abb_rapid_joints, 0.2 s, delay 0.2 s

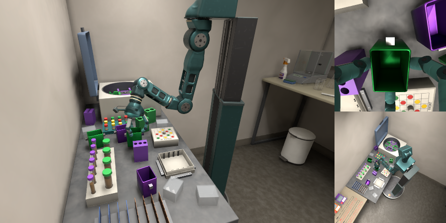R joints -14 2 124 31 -98 139, 378 132 112, 1 0 -100, -40 -92 0, 61, tips 0 -40 152, 35 20 152, -32 18 152. Torso joints 702. Base. Camera 222 957 610, -1 -91 -42, -100 0 3
MoveAbsJ [-14.0,1.7,124.5,31.1,-97.6,139.4], vmax, fine, tool0;
g_MoveTo 61.2;
Set_thumb [0.0,-40.0,152.3];
Set_index [34.6,20.0,152.1];
Set_middle [-31.7,18.3,151.6];
Set_torso [701.8];
Set_base [0.0,0.0,0.0];

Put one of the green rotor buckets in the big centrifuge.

MoveAbsJ [-9.8,13.6,129.4,31.9,-111.4,151.5], vmax, fine, tool0;
g_MoveTo 46.5;
Set_thumb [0.0,-26.2,148.7];
Set_index [18.6,9.5,147.1];
Set_middle [-18.9,11.2,147.4];
